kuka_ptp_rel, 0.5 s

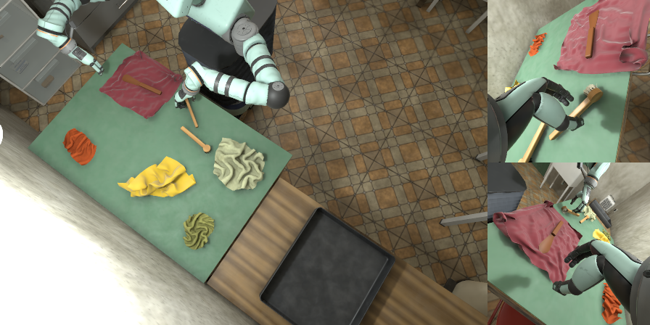R joints 87 74 -33 93 151 -108 -11, 581 -225 92, 0 0 -100, 0 100 0, 40, tips 12 13 104, 18 65 105, 3 66 105. L joints 118 86 -74 138 110 -80 71, 476 152 46, -14 10 -99, -82 54 17, 35, tips 13 -16 105, 18 -63 106, 4 -63 106. Torso joints 40. Base. Camera 797 667 1245, -20 -15 -97, -57 82 -1

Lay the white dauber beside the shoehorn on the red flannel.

R: GRIP(40.9)
L: PTP_REL {A1 -3.60, A2 -0.83, A3 -1.05, A4 0.87, A5 -5.68, A6 2.13, A7 0.88}
L: GRIP(34.6)
